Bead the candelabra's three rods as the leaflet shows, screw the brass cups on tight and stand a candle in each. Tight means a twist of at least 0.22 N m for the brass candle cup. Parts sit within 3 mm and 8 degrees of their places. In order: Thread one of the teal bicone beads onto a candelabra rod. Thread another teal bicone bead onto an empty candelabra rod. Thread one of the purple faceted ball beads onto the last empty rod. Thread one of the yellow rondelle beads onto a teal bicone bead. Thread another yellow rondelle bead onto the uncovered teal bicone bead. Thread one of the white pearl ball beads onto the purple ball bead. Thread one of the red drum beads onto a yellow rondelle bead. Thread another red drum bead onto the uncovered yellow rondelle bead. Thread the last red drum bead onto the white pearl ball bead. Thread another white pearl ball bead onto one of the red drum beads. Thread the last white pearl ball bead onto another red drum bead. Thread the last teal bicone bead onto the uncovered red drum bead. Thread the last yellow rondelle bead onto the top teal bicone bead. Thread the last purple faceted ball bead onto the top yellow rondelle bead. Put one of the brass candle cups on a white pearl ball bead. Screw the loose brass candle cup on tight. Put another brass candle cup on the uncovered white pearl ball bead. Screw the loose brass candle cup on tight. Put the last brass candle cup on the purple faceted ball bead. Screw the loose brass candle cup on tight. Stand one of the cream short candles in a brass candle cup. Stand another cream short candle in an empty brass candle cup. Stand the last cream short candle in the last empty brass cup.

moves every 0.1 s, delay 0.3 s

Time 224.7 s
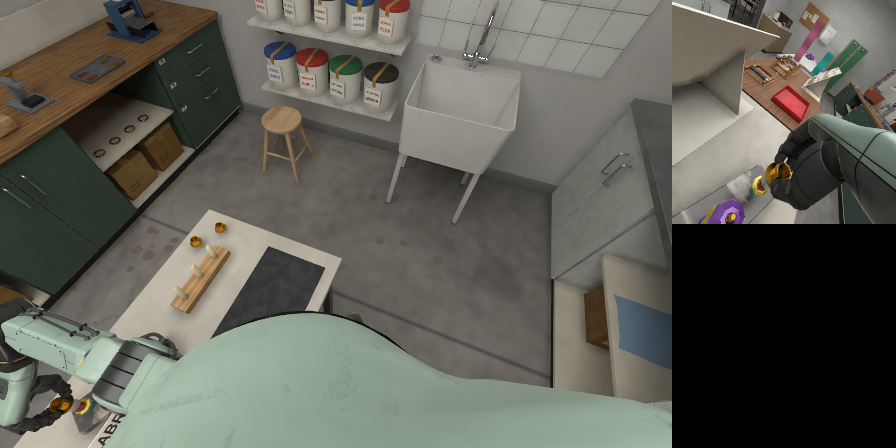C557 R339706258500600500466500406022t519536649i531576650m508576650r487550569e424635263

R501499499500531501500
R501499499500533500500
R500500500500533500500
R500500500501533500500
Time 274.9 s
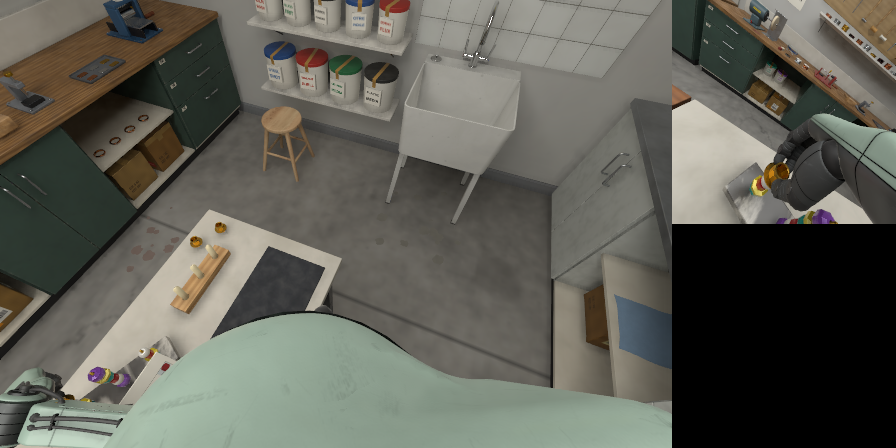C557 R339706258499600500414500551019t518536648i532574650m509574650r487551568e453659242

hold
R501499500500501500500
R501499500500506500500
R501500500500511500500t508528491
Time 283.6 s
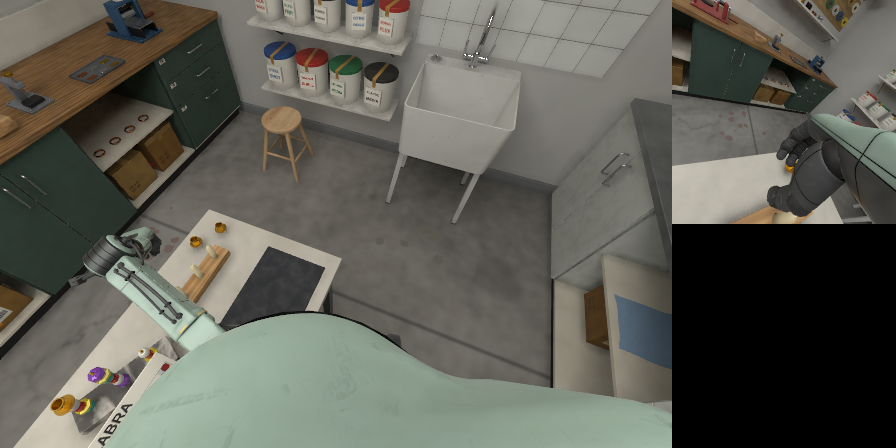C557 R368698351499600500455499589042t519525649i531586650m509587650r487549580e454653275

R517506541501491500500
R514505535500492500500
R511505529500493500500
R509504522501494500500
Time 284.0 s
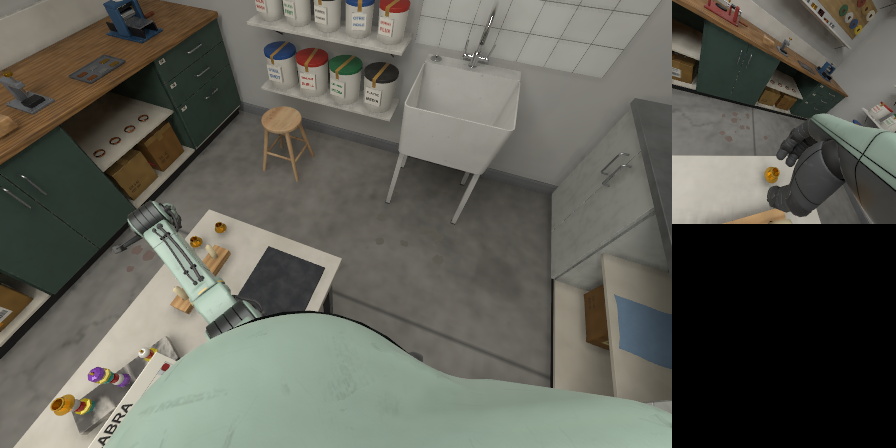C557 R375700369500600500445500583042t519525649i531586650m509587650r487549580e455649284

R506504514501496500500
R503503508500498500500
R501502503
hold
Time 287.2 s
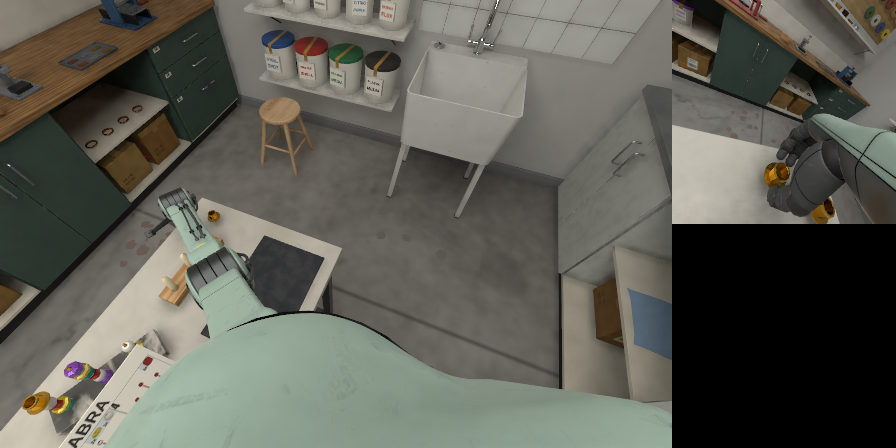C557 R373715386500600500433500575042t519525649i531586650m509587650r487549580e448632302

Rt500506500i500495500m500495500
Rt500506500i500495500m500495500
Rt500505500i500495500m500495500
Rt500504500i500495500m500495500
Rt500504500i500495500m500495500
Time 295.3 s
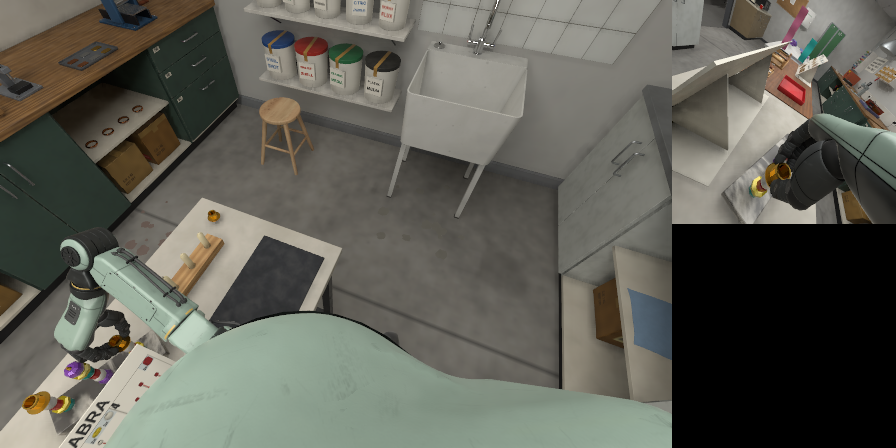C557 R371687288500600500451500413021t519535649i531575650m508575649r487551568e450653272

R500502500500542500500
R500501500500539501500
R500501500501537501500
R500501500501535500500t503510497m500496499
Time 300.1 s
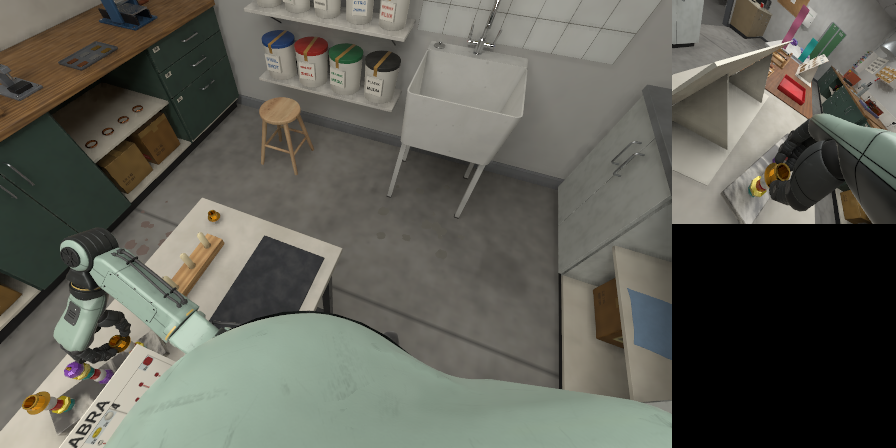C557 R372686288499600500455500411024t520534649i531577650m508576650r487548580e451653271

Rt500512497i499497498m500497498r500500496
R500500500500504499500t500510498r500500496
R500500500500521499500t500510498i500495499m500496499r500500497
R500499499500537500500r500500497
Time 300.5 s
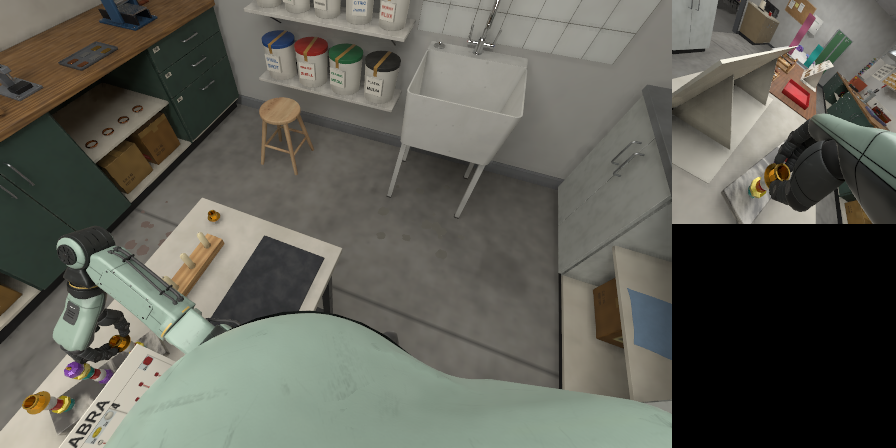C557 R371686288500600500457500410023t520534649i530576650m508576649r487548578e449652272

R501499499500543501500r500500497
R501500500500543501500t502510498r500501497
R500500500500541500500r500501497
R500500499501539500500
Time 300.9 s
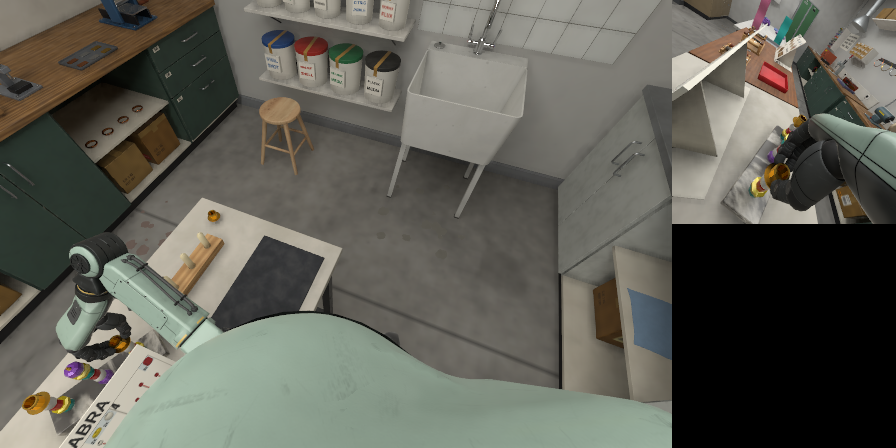C557 R371686288500600500426500433021t518535648i531575650m509576649r487548573e456656268

R500500499501538500500t503510498r500501497
R500500499500536500500
R500500500500535500500
R500500500501535500500t504509498r500502499
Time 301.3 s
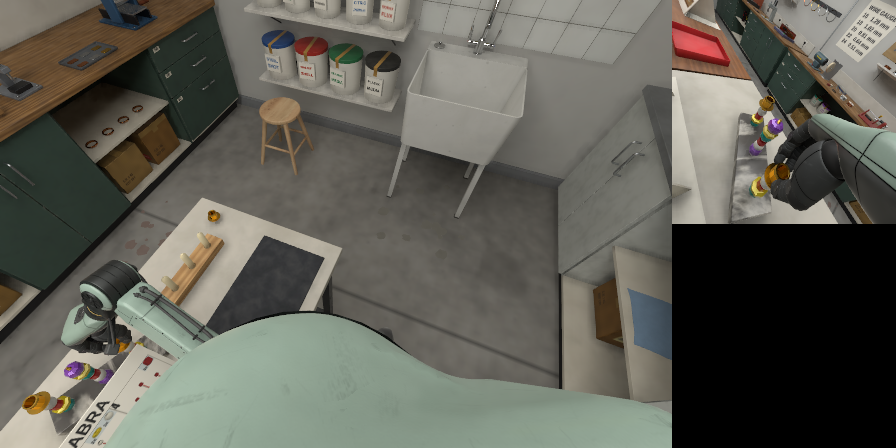C557 R372686288500600500401500489021t518535649i531575650m509576650r487549570e468663258

R500500499501535500500
R500500499501534500500
R500500500501534500500
R499500500500536499500
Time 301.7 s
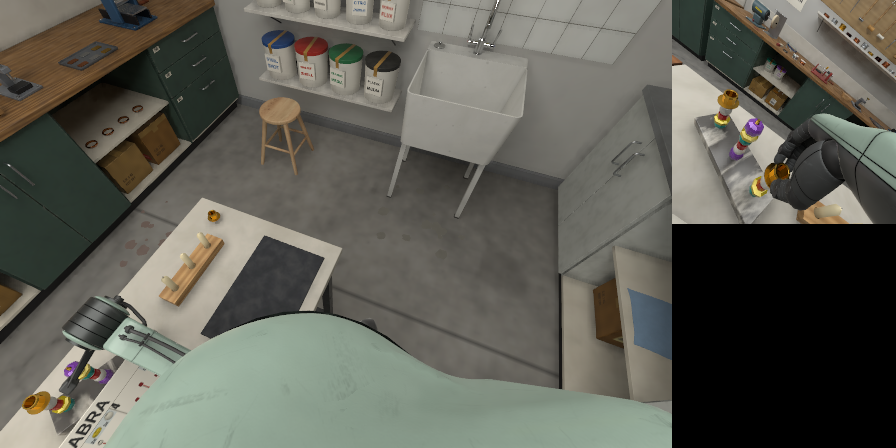C557 R372686288500600499409500542021t519535649i531575650m509576650r487551567e473666251

R499500499500537499500
R499501500501538499500
R499500500501540499500
R499500500500542499500
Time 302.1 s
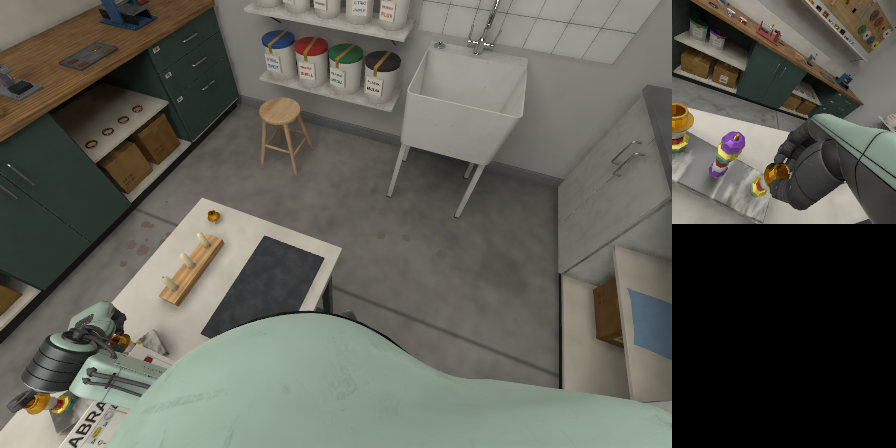C557 R371686288499600499444500583021t520535649i531576650m509576650r487552567e469665248

R499500500500535499500t501506498i499498499m500498499
R500500500500518499500t500501500i500499500m500499500
R500500500500505499500t500499500i500501500m500501500
Rt501499500
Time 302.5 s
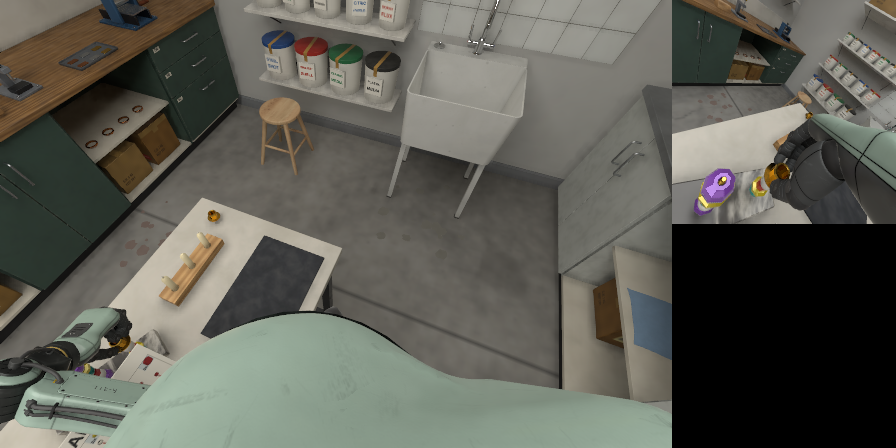C557 R371686288499600500502500600021t519535649i531575650m508575649r487552567e457661246

Rt501499500i500501500m500501500
Rt501499500i500502500m500501500
Rt501496500i500505500m500504500
Rt500495500i500507500m500506500r500498505
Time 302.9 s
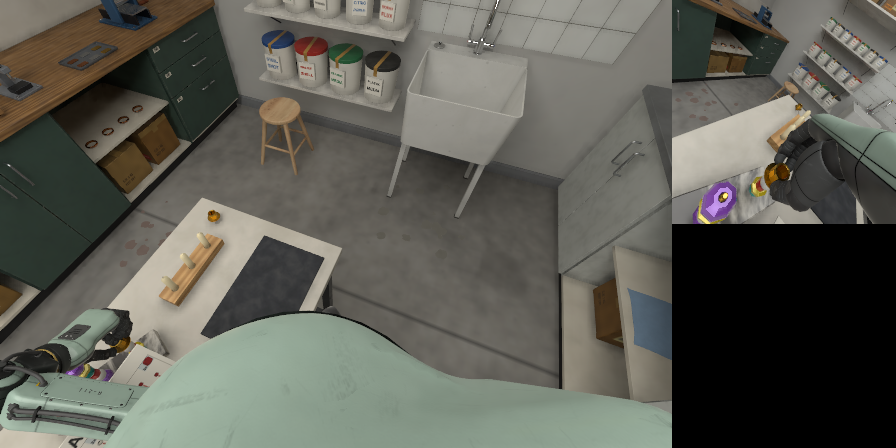C557 R371686288499600500511500599024t519533649i531577650m509577650r487552567e452659246

Rr500497508
Rt500499500i499502500r500497508
Rr500499506
R500500500500492500500r500500504
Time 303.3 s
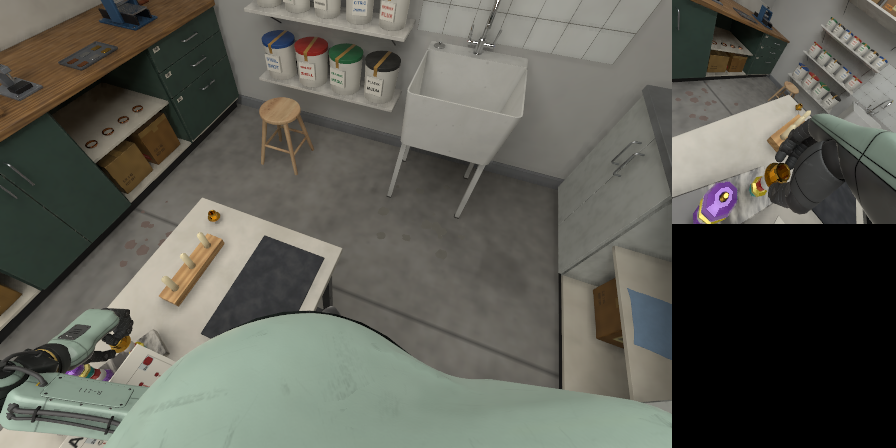C557 R372687288500600500511500599034t520529649i531583650m509582650r487550570e453659246

R500500500500474500500r500500503
R501500500500462500500m500501500
R502499501500460501500
R501499501500460501500
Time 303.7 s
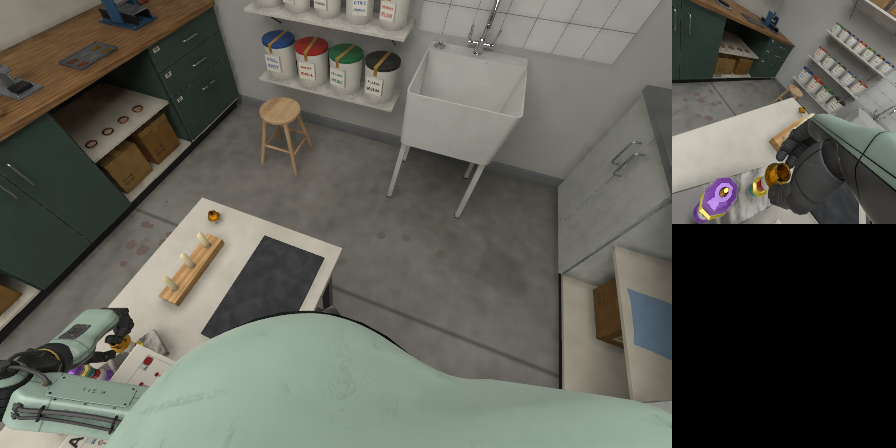C557 R372687288500600500500500600036t520529649i530584650m509583650r487549578e454660246

R500500500500462501500
R500501500500464501500
R500500500500465501500
R500499500500465501500
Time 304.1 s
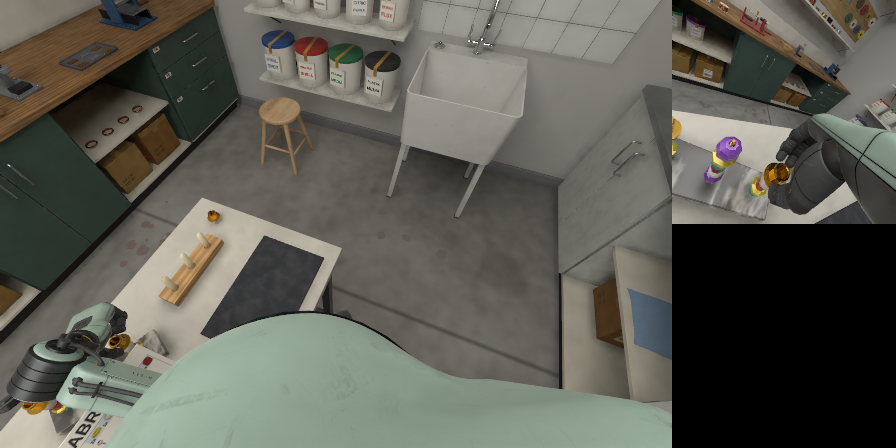C557 R371686288501600500443500582036t520529649i530584650m509584650r487548579e467665247

R501499501499465501500
R501500501499465500500
R500500501500465500500
R499500500499464501500
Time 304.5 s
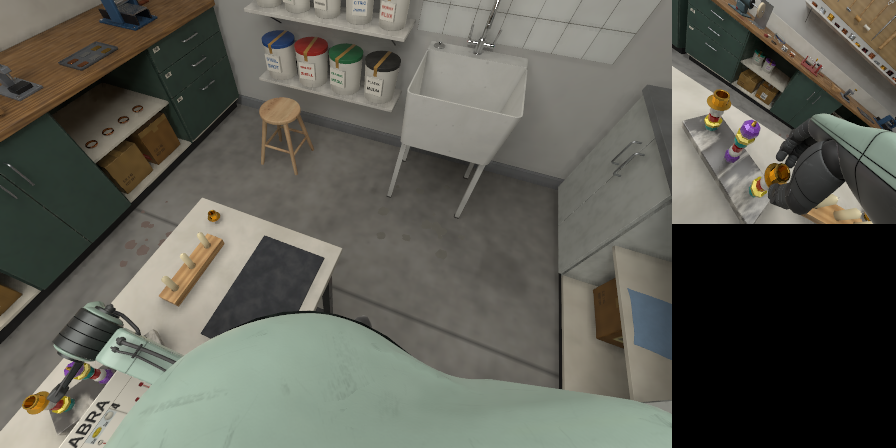C557 R372686288500600500406500534036t520529649i530584650m509584650r487548579e473666251

R500500500499464500500
R500499501499463500500
R500500501499460500500
R500500501500458500500t500502500i500498500m500498500
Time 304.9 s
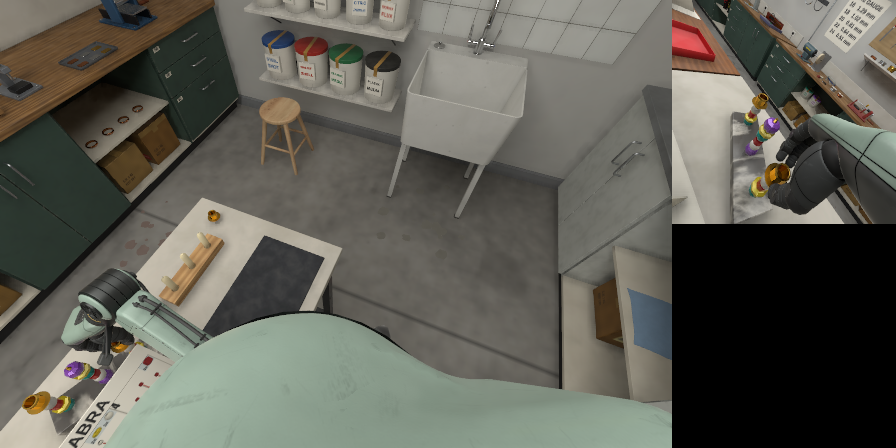C557 R372687288500600500401500486036t520529649i530584650m509584650r487548579e470664256

R499499500500457500500t500505500i500495500m500495500
R500499500499456499500t500505500i500495500m500492500
R500499500499469499500t500505500i500495500m500495500
R500499500499488499500t500504500i500495500m500495500
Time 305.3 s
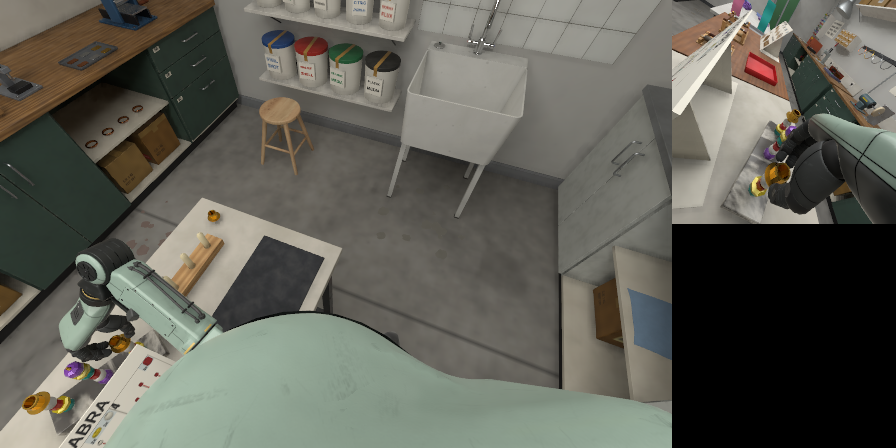C557 R372687288499600501427500431034t520530649i530582650m509583650r487548579e459659266

Rt500500499i500499500m500499500
R501499500500500500500t500504499i500499499m499498499
Rt500508498i500497499m499497498r500500497
R500500500r500500496
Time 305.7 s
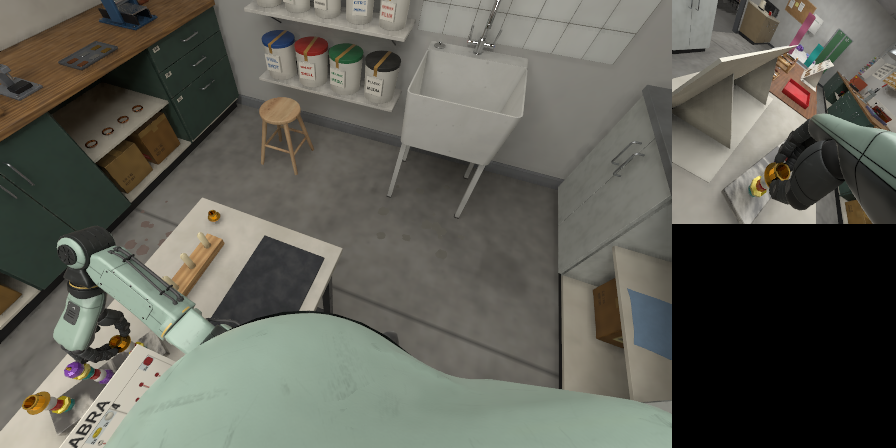C557 R372687288500600500457500410024t520534649i531577650m509576650r487548579e450652272

R500500500500514500500m500496499
R500500499500533500500i499496499r500500497
R501499499500542500500r500500497
R501500500500542500500t502508498i499496499r500500497
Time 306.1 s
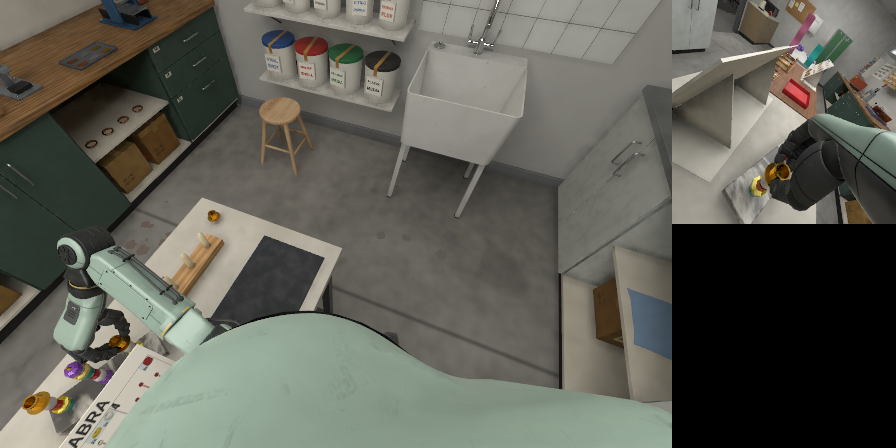C557 R371687288500600500454500411022t520535648i531577650m508576649r487548576e449652272

R500500500500541500500t503509498m500496499r500501497
R500500499500540501500m500496498r500501497
R500500499501538501500i499495499r500501497
R500500499501537500500r500501497
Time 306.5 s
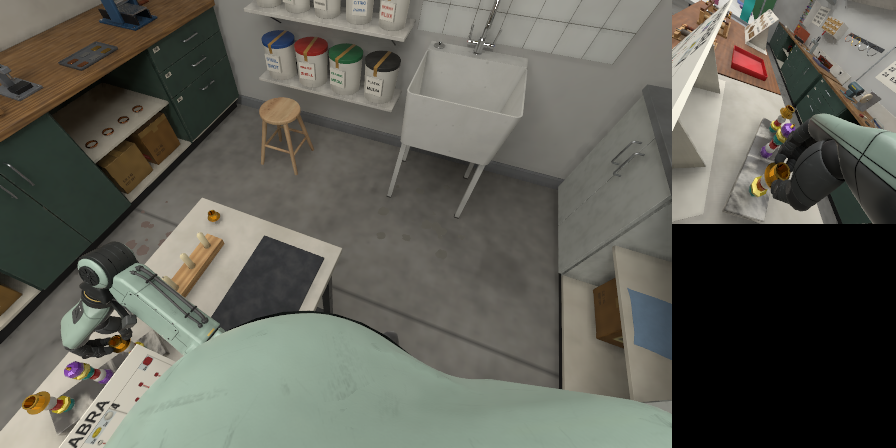C557 R372687288501600500408501461021t519536648i531576650m508575650r487549572e464662262

R500500499500536500500
R500500500500535500500
R500500500501535500500r500502499
R500500500501534500500
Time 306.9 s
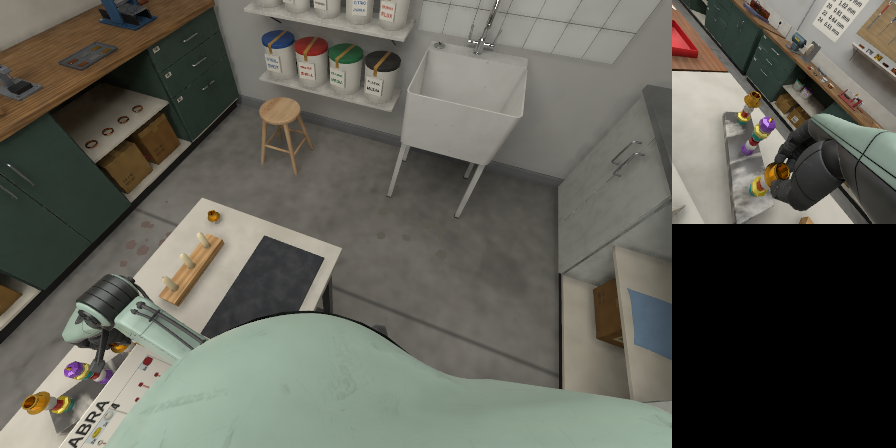C557 R372687288500600499402500518021t519535648i531576650m508575649r487550568e472665253

R500500500501534500500
R499500500501535499500
R499500500500537499500
R499500500500538500500
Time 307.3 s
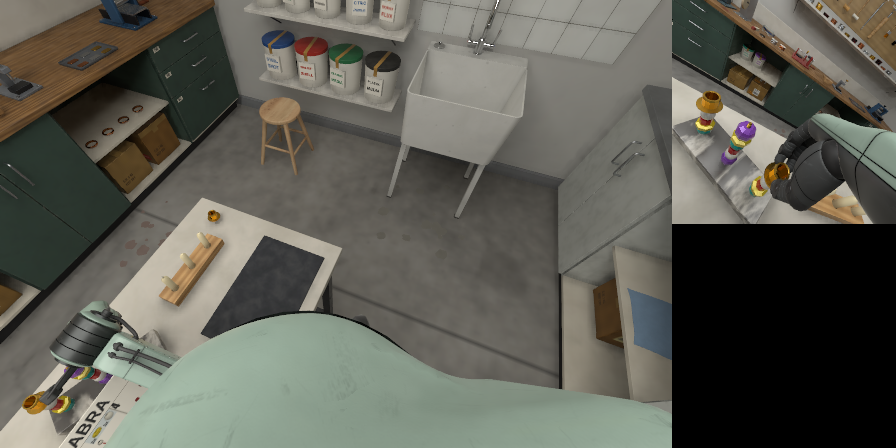C557 R372687288500600499420500560021t519535648i531576650m508575649r487552567e473666249

R499500500501539499500
R499500500500541499500
R499500500500539499500t502507499i499497499m500498500
R500500501500525499500t501502500i500499500m500499500
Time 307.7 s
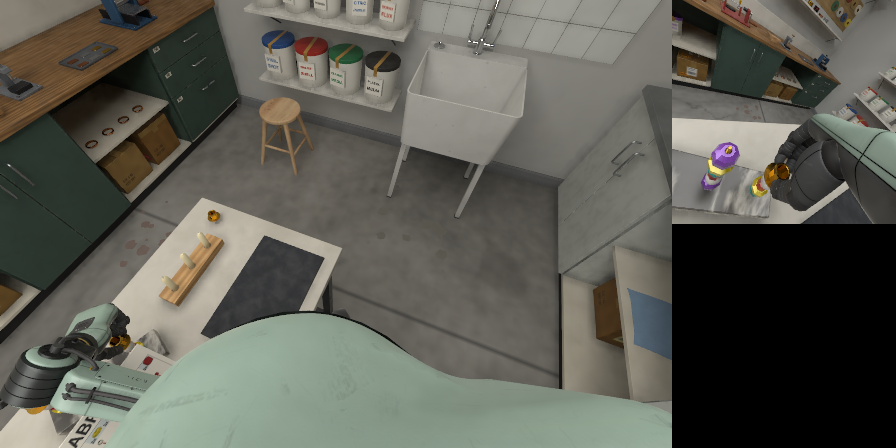C557 R372687288499600499466500594021t519535648i531576650m508575649r487552567e466664247

R500500501500509499500t501500500i500501500m500501500
Rt501500500
Rt501500500i500501500m500501500
Rt500500499i500502500m500501500
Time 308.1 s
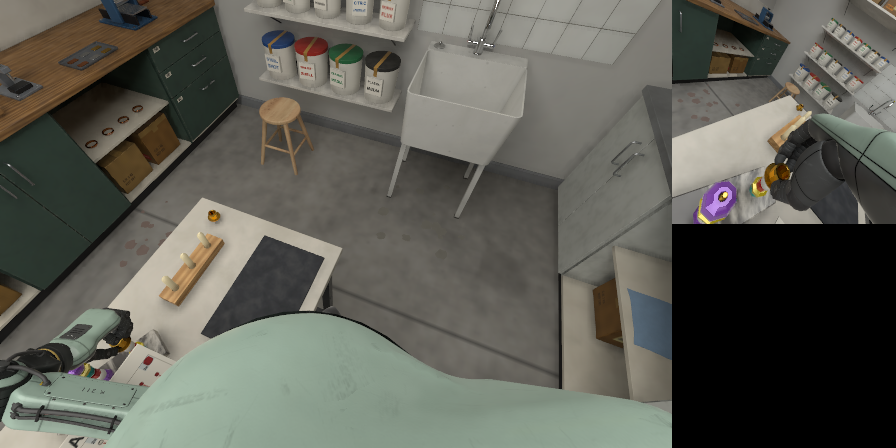C557 R372687288499600500511500599022t518534649i531576650m508575650r487552567e454660246

Rt500498499i500503500m500503500
Rt501494500i500506500m500506500r500498503
Rt501494500m500506500r500497507
Rt501498500r500497508
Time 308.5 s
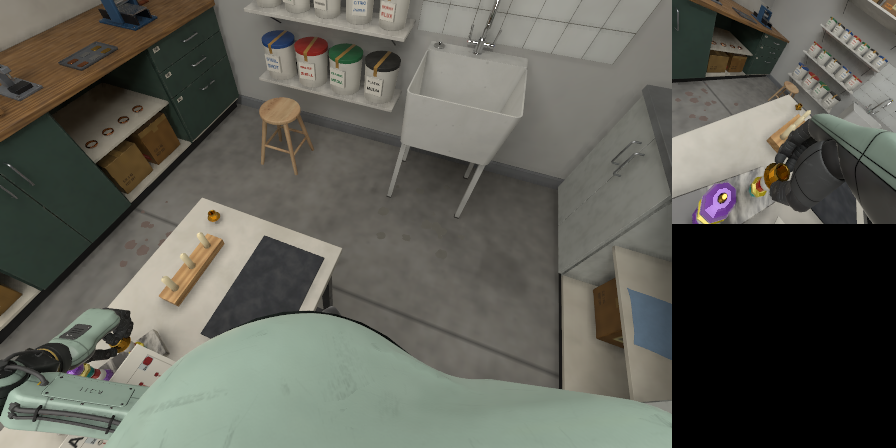C557 R372687288499600500511500599026t519533648i531578650m508577649r487552567e453659246

Rr500498507
R500500500500497500500r500499505
R500500500500482500500
R500500500500465500500r500500502
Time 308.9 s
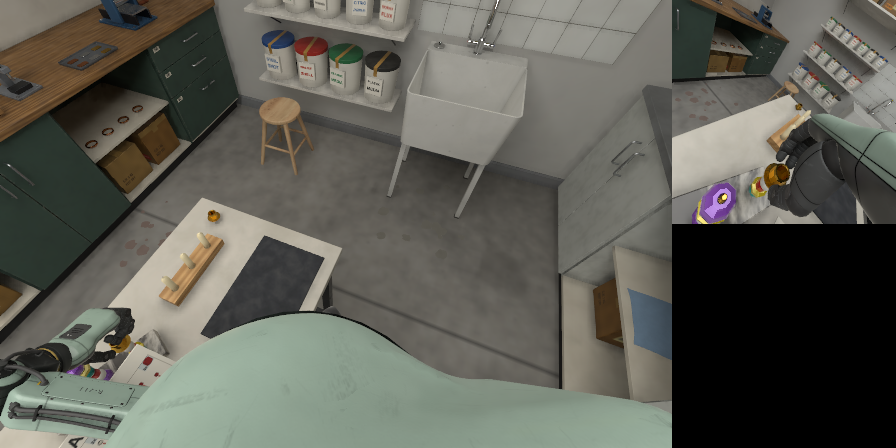C557 R372687288500600500511500599036t519528648i531583650m508583649r487549575e453659246

R501499500500459500500
R502499500500460501500
R501500500500461501500
R500500500500463501500
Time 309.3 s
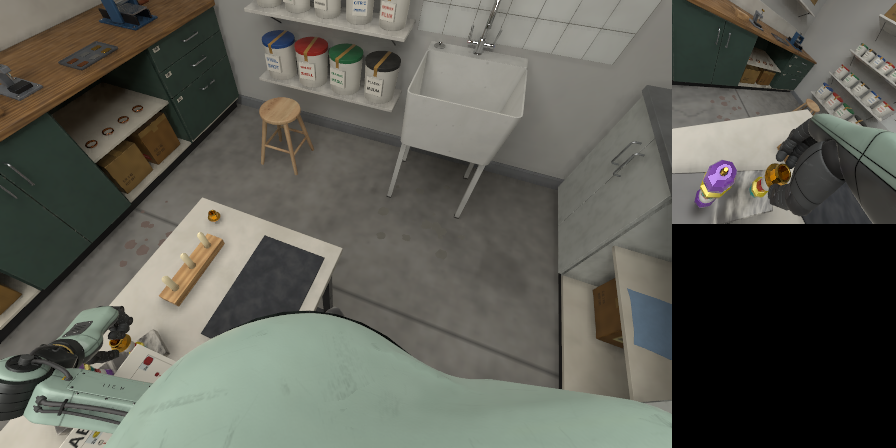C557 R372687288501600500476500597036t520528648i531583650m508583649r487548579e459662247

R500500500500464501500
R500500500500465501500
R500499500500466501500
R501499500499466501500
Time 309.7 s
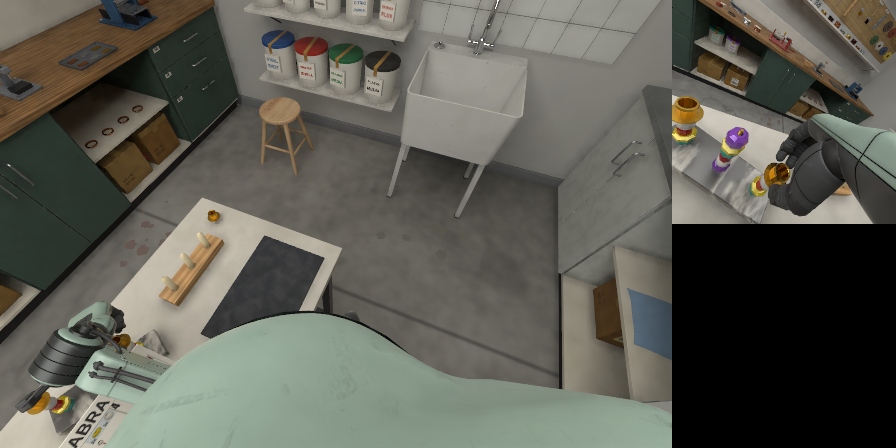C557 R372687288501600500426501567036t520528648i531583650m508583649r487548579e471666248

R500500501499465500500
R500500501500464500500
R500500500499463500500
R500499500499463500500
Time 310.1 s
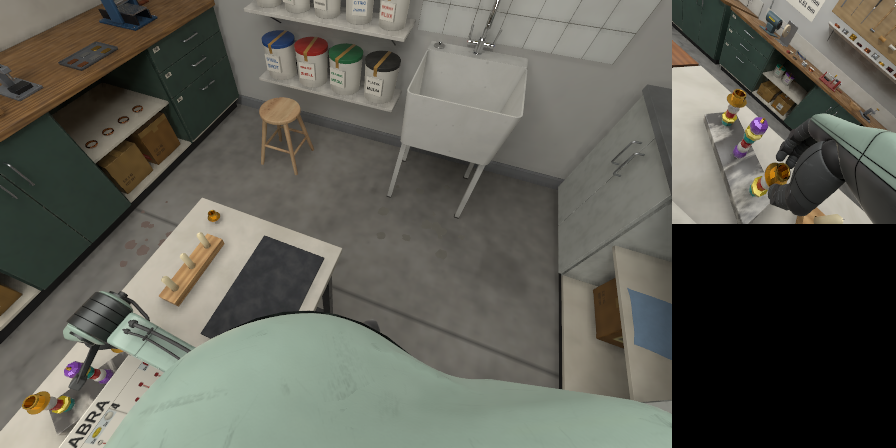C557 R372687288500600500402500520036t520528648i531583650m508583649r487548579e472666252

R500499500499461500500
R500500500499459500500t500499501i500499500
R500500501499458500500t500503501i500495500m500497501
R499499501499456500500t500506500i500494500m500494500
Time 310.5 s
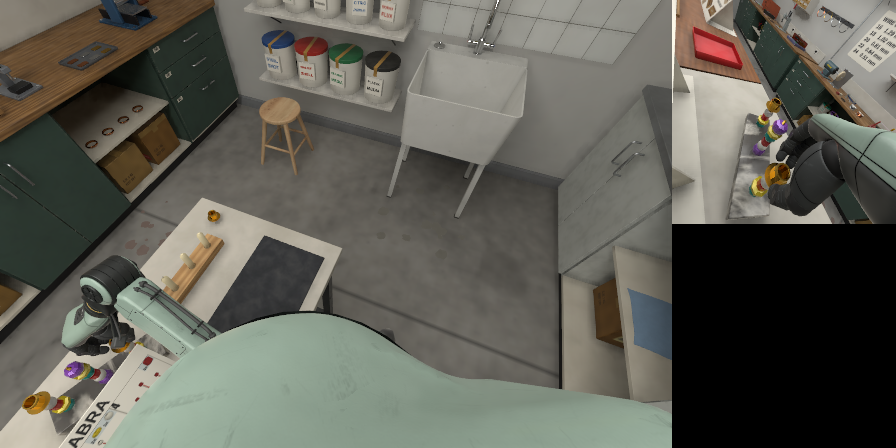C557 R372687288500600501410500457036t520528648i531583650m508583649r487548579e463661262

R499499500500462500500i500494500m500495500
R500499500500480500500t500506500i500494500m500495500
Rm500495500
Rt500502499i500498499m500500499
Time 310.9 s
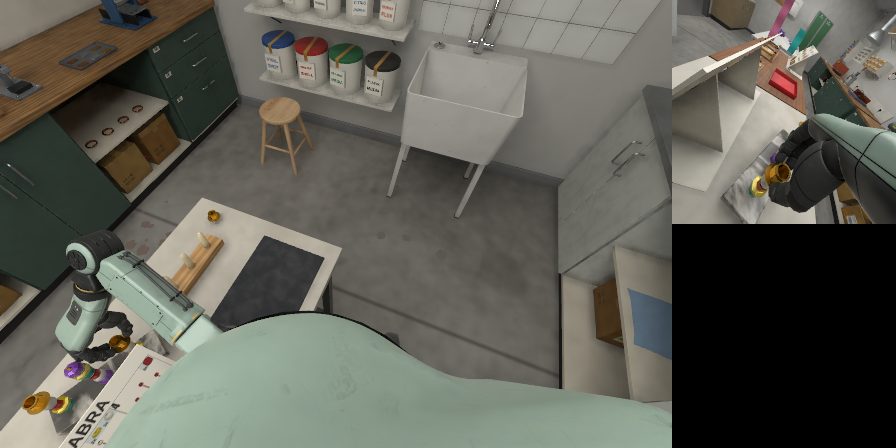C557 R371687288499600500448500415027t520532649i531578650m508579650r487548579e453655270

R501499500500500499500t500506498i499497499m500499499r500501498
R500500500r500500496
R500500500500507500500t501507498i499495498m500496499
R500499500500525500500r500500497
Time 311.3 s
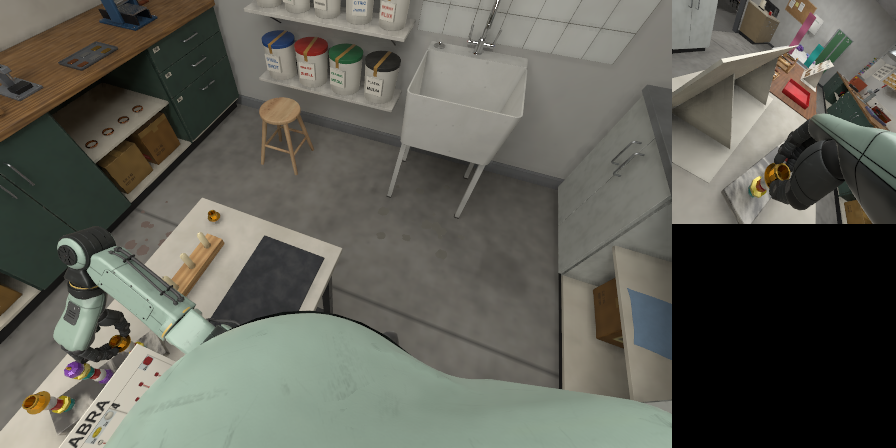C557 R371687288500600500457500410023t520534649i531576650m508577650r487548579e449652272

R501499500500539500500i500495499r500500497
R501499500500543500500t501507499r500500497
R500499500500542501500t501508499i499495499r500501497
R500500500500541501500t502509498i499494498m500496498r500501497
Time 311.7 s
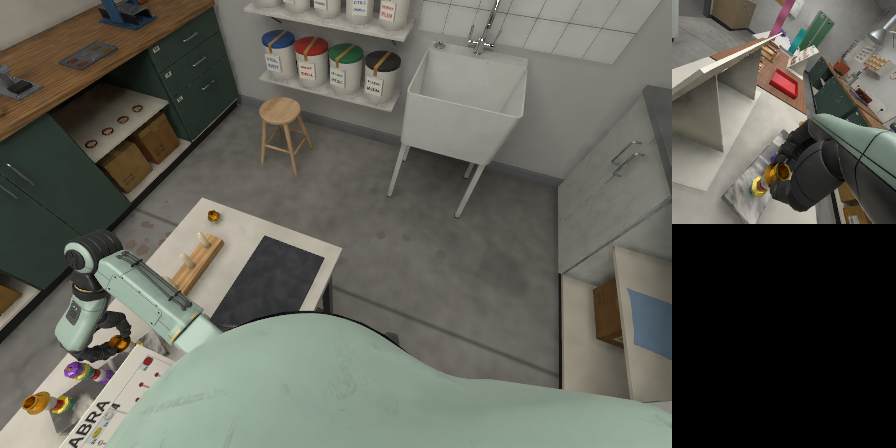C557 R372687288501600500429500429022t519535648i531576650m508576649r487548574e457657268

R500500500500539500500r500501497
R500500500501537500500t502510498r500501497
R500500499501535500500m500496499
R500499500501535500500r500501498
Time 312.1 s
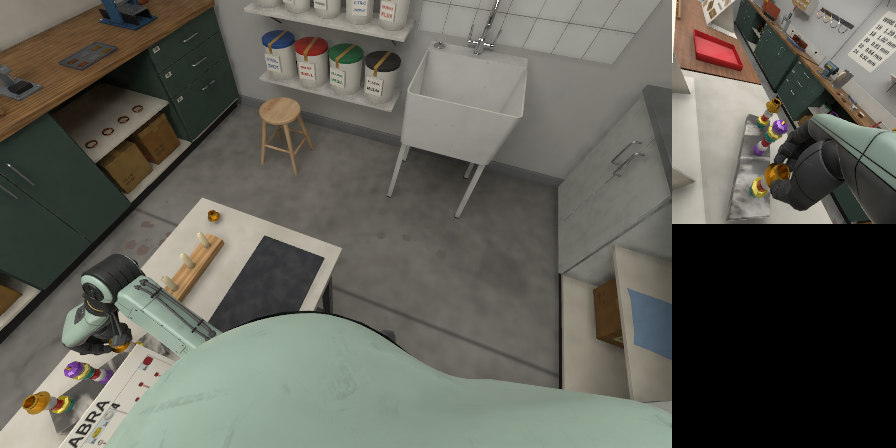C557 R372687288500600499402500478021t519535648i531575650m508576649r487549571e466663260

R500500500501534500500
R500500500500534500500
R500500500500534500500
R500500500501534500500
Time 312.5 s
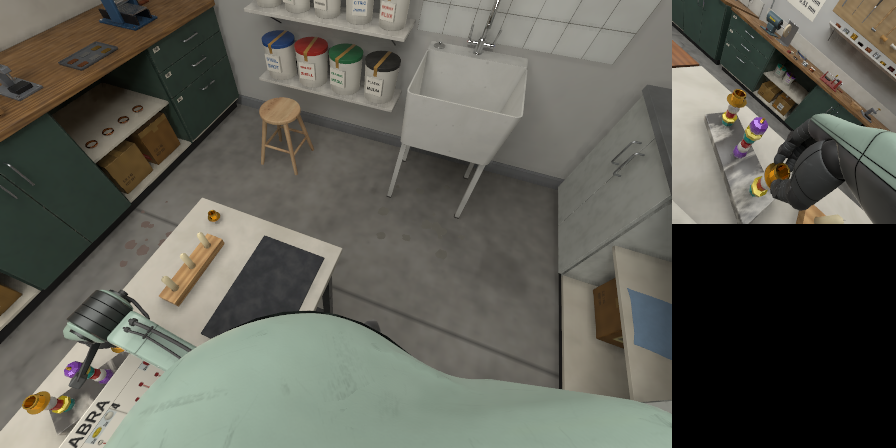C557 R372687288501600500406501533021t519535649i531575650m508576650r487551568e472666252

R500500500501536500500t503510497r500501500
R500500500500537500500
R500500500500538499500
R500500500500540499500
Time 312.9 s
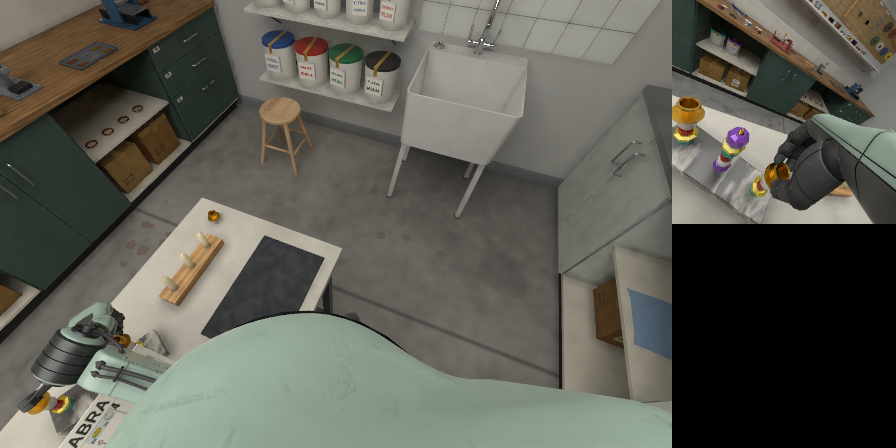C557 R372687288500600500435500576021t519535649i531575650m508576650r487551567e471666248

R500500500500542499500t503509498
R500500500500532499500t501504499i499497499m500498499
R500500500500514499500t499500500i500501500m500501500
hold
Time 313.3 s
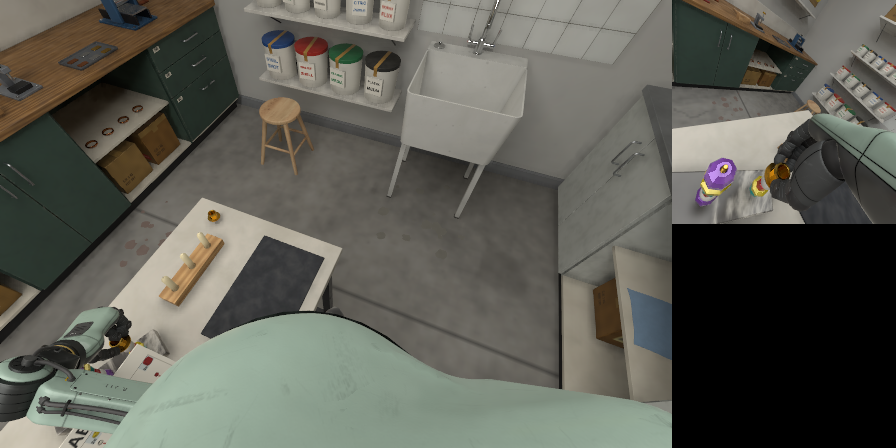C557 R372687288499600500491500600021t520535648i531575650m508576650r487552567e460662246

Rt501499500i500501500m500501500
Rt501499500i500501500m500501500
Rt500499500i500502500m500502500
Rt500495500i500506500m500506500r500499501
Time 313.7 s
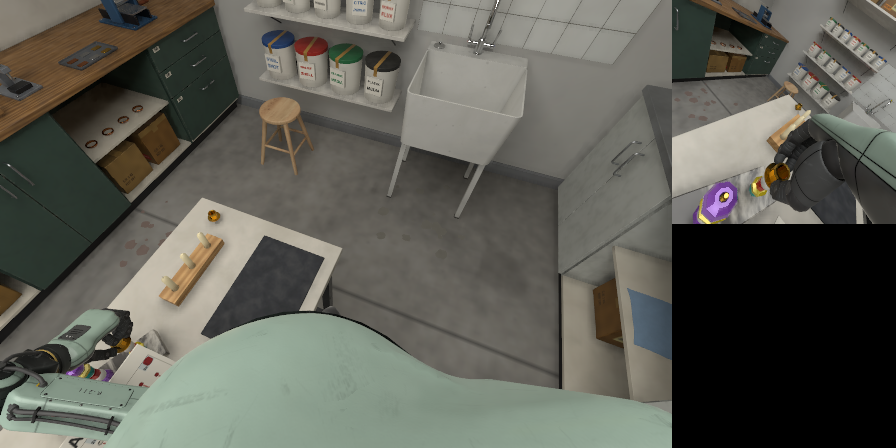C557 R372687288500600500512500599024t519534649i532577650m508577650r487552567e453659246

Rt500495500i500506500r500498506
Ri499504500m500504500
Rt500499500r500499507
Rr500499506
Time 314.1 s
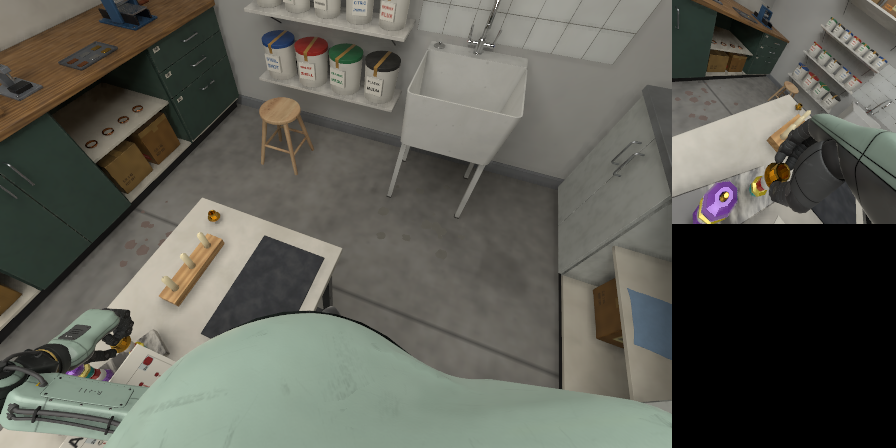C557 R372687288500600500511500599033t519529649i532582650m508582650r487550569e453659246

R500500500500489500500r500499505
R500500501500471500500r500499503
R501500501500460500500r500500502
R502499500500459501500
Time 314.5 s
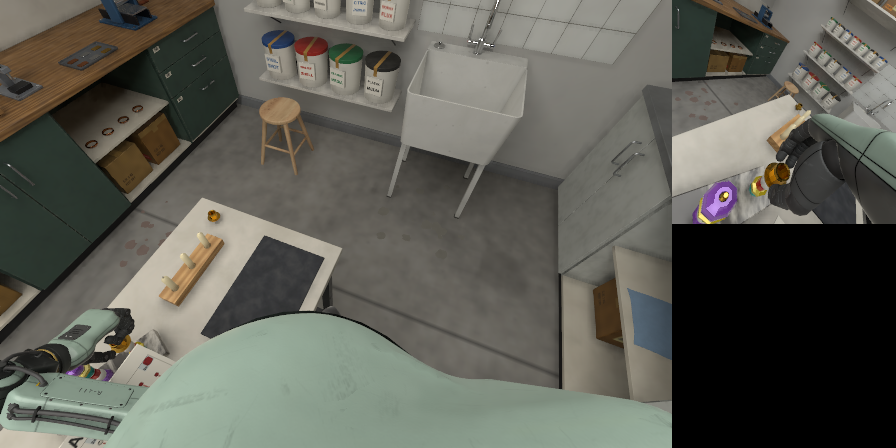C557 R372687288500600500509500600036t519528649i531583650m508583650r487549577e453659246

R501499500500461501500
R500500500500463501500
R500500500500464501500
R501500500499465501500
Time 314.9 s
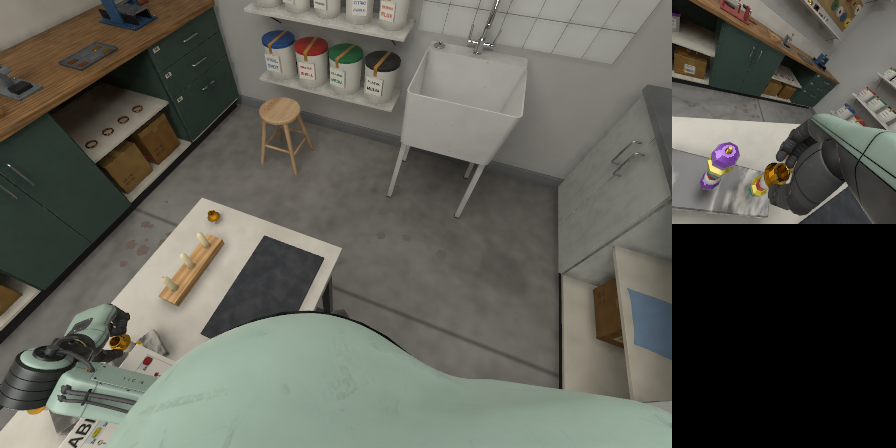C557 R371687288501600500453500588036t519528649i531583650m508583650r487549580e464664247

R501499501499465501500
R500499501500465501500
R500500500500466501500
R500500500499465500500
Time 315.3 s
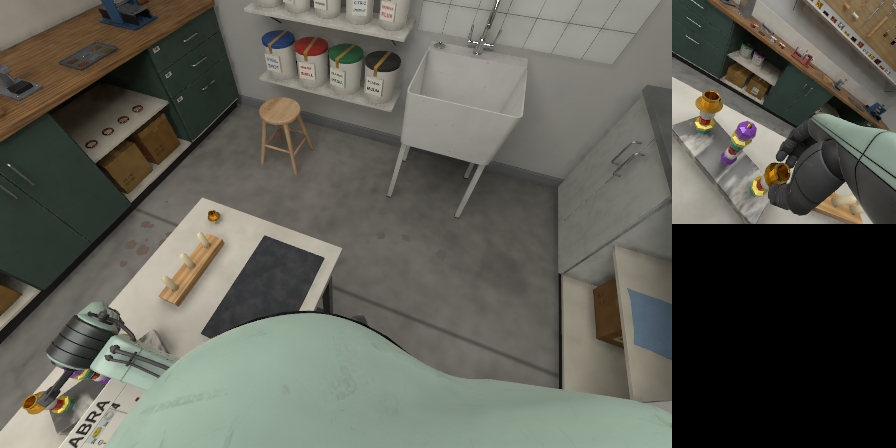C557 R372687288501600500413500550036t519528649i531583650m508583650r487549580e472666249

R500500501499464500500
R500500501499463500500
R500499501499462500500
R499499501499460500500
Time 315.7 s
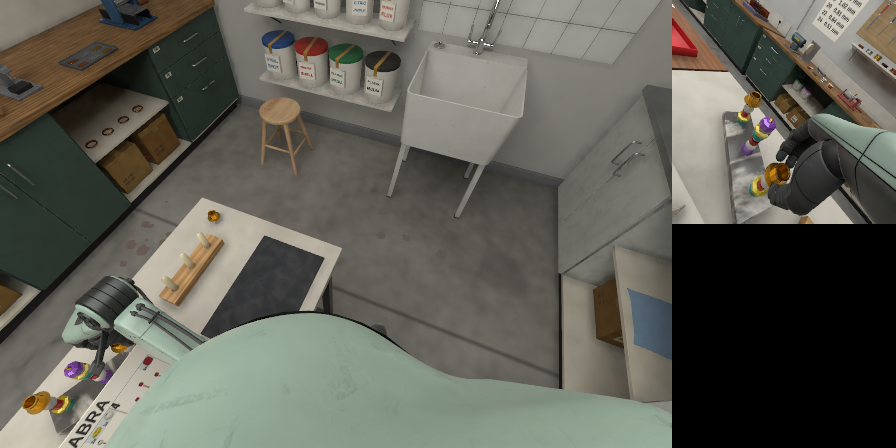C557 R372687288500600501400500498036t519528649i531583650m508583650r487549580e471665254

R499500500500458500500t500502500i500497500m500498500
R500500500500456500500t500506500i500495500m500494500
R500499500499458499500t500509500i500495500m500491500
R500498500499473499500t500504500i500494500m500495500
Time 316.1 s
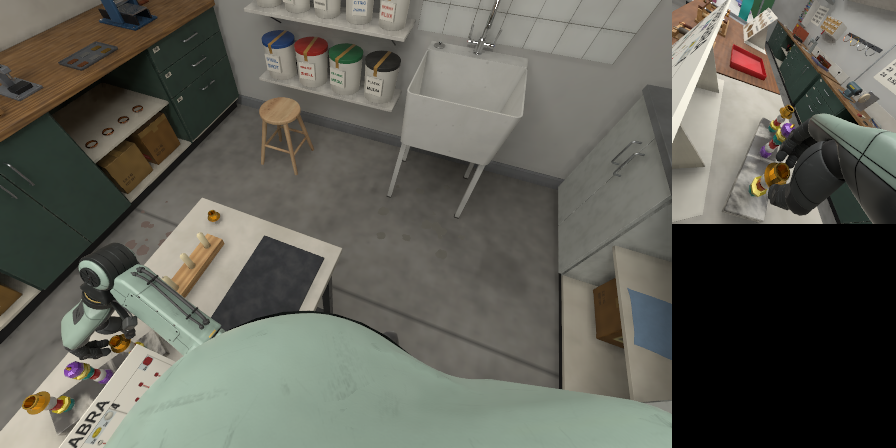C557 R371687288500600501424500435035t519529649i531583650m508583650r487549580e459658266

Ri500494500
Rt500502499i500499499
R501500500500500500500t500507498i499498498m500497498r500500497
Rr500500496
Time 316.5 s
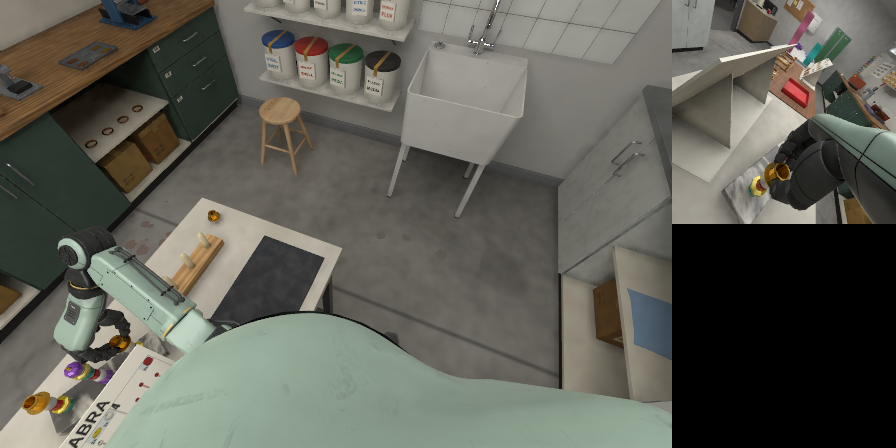C557 R372687288500600500456500410024t520534649i531577650m508577650r487549580e450652272

R500499500500502500500
R500499500500517500500i500497500r500500497
R501499500500535500500r500500497
R501499499500543500500t501507499r500500497
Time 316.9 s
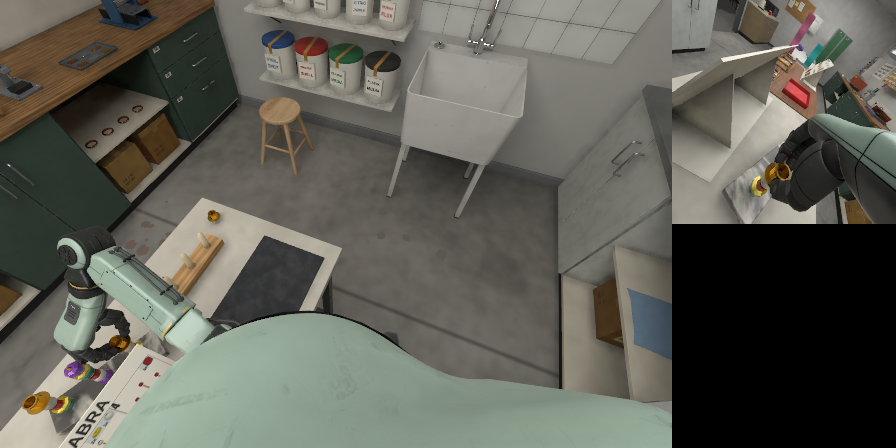C557 R372687288500600500455500411023t520535648i530577649m508577649r487549576e450652272

R501500499500542500500i499496499m499497499r500501497
R500500500500541500500t502508498m499496499r500501497
R500500500500540500500t502509498m500495499r500501497
R500500500501538501500i499495499r500501497
